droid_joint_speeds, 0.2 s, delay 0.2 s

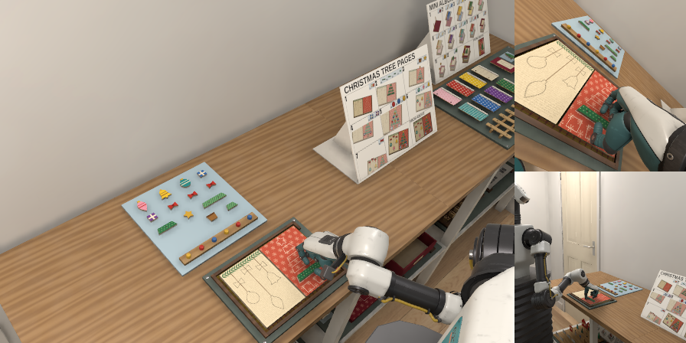R joints -25 20 130 -3 -71 37, 315 -322 23, 0 0 -100, 93 -38 0, 10, tips 18 29 106, 18 64 108, 7 44 64, -10 41 57, -22 41 51. Torso joints 365. Base. Camera 230 367 1008, 25 -66 -71, -90 -43 9

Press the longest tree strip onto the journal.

[0.00, -0.03, -0.11, -0.02, 0.11, -0.01, 0.89, 0.000, 0.000, 0.000, 0.000, 0.000, 0.000, 0.000, -0.007, 0.022, 0.000, -0.005, 0.001, -0.003, -0.004, 0.014, 0.000, 0.000, 0.000, 0.00]
